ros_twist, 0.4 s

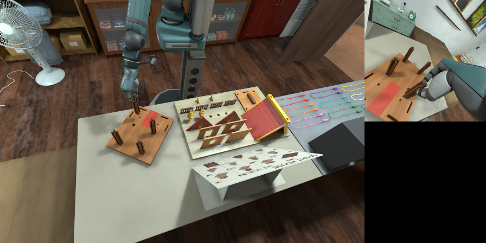R 282 534 998, -5 3 -100, 48 88 0, 7, tips 15 30 124, 16 59 126, 7 45 64. Base. Camera 169 1053 1588, -13 -53 -84, -99 12 8

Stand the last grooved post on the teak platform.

twist: {linear: {x: 0.076, y: 0.078, z: -0.069}, angular: {x: 0.00, y: -0.01, z: -0.06}}
gripper: {position: 0.000}
thumb: {thumb_x: 0.001, thumb_y: 0.015, thumb_z: -0.005}
index: {index_x: 0.002, index_y: -0.013, index_z: -0.006}
middle: {middle_x: 0.000, middle_y: 0.000, middle_z: -0.003}
cmd_vel: {linear: {x: 0.000, y: 0.000}, angular: {z: 0.000}}
